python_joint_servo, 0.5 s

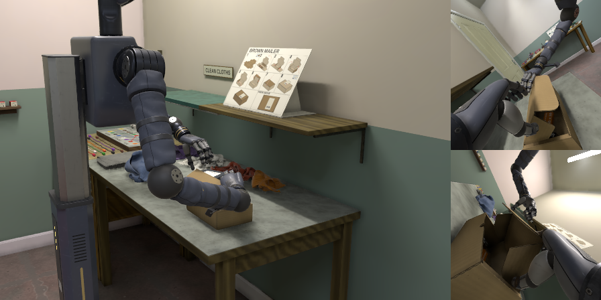R joints -7 33 -21 86 135 -51 -142, 421 -129 118, 57 60 -56, -6 71 70, 80, tips 15 -1 124, 20 96 125, 4 92 125, -12 88 122, -27 90 109. L joints 34 53 -73 112 109 -22 -66, 373 48 185, 7 -47 -88, -16 86 -48, 66, tips 15 -7 124, 21 -87 125, 4 -88 125, -13 -88 121, -28 -90 109. Torso joints 830. Base. Camera -382 -1458 651, 49 84 -24, 86 -50 0
right.servo_j([-0.122, 0.575, -0.368, 1.508, 2.361, -0.890, -2.481])
right.gripper.move(0.080)
right.move_thumb(0.015, -0.001, 0.124)
right.move_index(0.020, 0.096, 0.125)
right.move_middle(0.004, 0.092, 0.125)
right.move_ring(-0.012, 0.088, 0.122)
right.move_little(-0.027, 0.090, 0.109)
left.servo_j([0.586, 0.933, -1.268, 1.958, 1.899, -0.389, -1.155])
left.gripper.move(0.066)
left.move_thumb(0.015, -0.007, 0.124)
left.move_index(0.021, -0.087, 0.125)
left.move_middle(0.004, -0.088, 0.125)
left.move_ring(-0.013, -0.088, 0.121)
left.move_little(-0.028, -0.090, 0.109)
torso.move(0.830)
base.move(0.000, 0.000, 0.000)

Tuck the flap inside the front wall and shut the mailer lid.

right.servo_j([-0.122, 0.572, -0.366, 1.504, 2.362, -0.896, -2.486])
right.gripper.move(0.079)
right.move_thumb(0.016, 0.000, 0.124)
left.servo_j([0.693, 0.951, -1.402, 2.109, 1.372, -0.325, -0.523])
left.gripper.move(0.058)
left.move_thumb(0.015, -0.009, 0.124)
left.move_index(0.020, -0.084, 0.125)
left.move_middle(0.004, -0.085, 0.125)
left.move_ring(-0.013, -0.085, 0.121)
left.move_little(-0.028, -0.087, 0.109)
